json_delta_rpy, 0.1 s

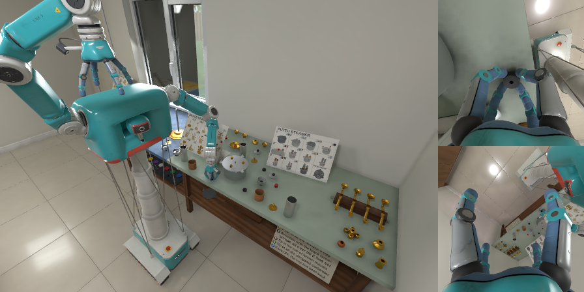R 365 -209 786, 0 0 -100, 0 100 0, 126, tips 0 -73 123, 72 0 123, 0 72 123, -72 0 123. L 317 313 16, 1 0 -100, 47 -88 0, 24, tips 0 20 123, 18 0 124, 0 -18 124, -19 0 123. Base. Camera 1002 -485 970, -51 66 -55, 79 61 0

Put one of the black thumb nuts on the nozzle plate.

{"left": {"grip": 0.06, "ring": {"ring_x": -1.1, "ring_y": 0.0, "ring_z": -0.3}}}
